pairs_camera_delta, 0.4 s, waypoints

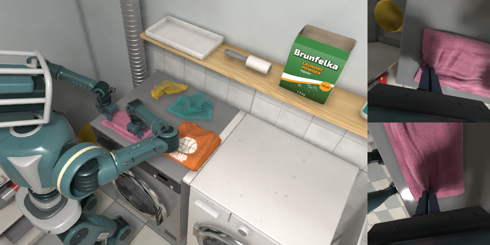R -217 68 1441, -1 66 75, 60 -60 53, 5. L -393 -22 1521, -1 66 75, 84 41 -36, 3. Base. Camera 1998, 1 -66 -75

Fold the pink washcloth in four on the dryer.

R: position x=+0 y=-2 z=-4 rotation rx=-0.1 ry=+0.0 rz=+0.1 grip=-1 | L: position x=-3 y=-2 z=-3 rotation rx=-0.4 ry=-0.3 rz=+0.2 grip=-3 | base forward=+0 left=+0 turn_left=+0.0
